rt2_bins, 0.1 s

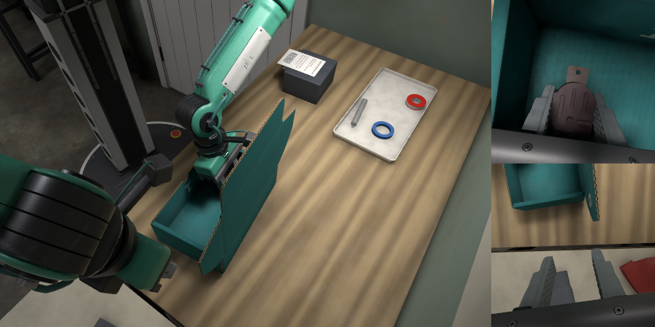R 703 -250 1036, -8 25 -97, 94 35 1, 41. L 565 5 800, 32 11 -94, 33 -94 0, 41. Base. Camera 923 -278 1502, -44 40 -81, 68 74 -1

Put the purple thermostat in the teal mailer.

0 128 128 128 128 128 128 160 128 128 128 128 127 128 121 128 128 128
